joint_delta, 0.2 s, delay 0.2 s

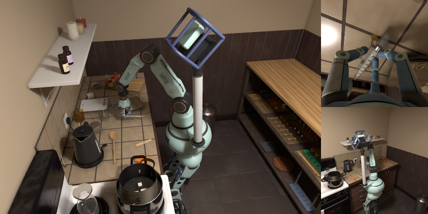R joints 26 23 119 4 34 69, 380 -189 961, 1 0 -100, -14 -99 0, 23, tips 0 -26 147, 11 11 144, -13 11 144. Torso joints 315. Base. Camera 288 1268 2034, -10 -81 -57, -99 13 -2

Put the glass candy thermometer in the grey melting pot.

R490394486498610506485t500511496i494492495m503495497 B500500500
